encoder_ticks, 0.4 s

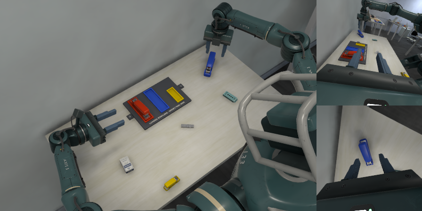R joints 97 33 -106 48 -77 85 69, 615 -326 92, 0 0 -100, -82 -57 0, 56. L joints 78 54 -87 67 -12 77 -97, 534 216 166, -2 -98 -18, -100 2 0, 44. Torso joints 256. Base. Camera -68 467 1124, 47 -34 -81, -59 -81 -1
3157,2419,839,2595,1169,3017,2838,56,2938,2660,1054,2806,1909,2925,944,44,256,0,0,2048

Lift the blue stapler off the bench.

3092,2327,849,2378,1178,3007,2699,50,2938,2660,1054,2806,1909,2925,944,44,256,0,0,2048
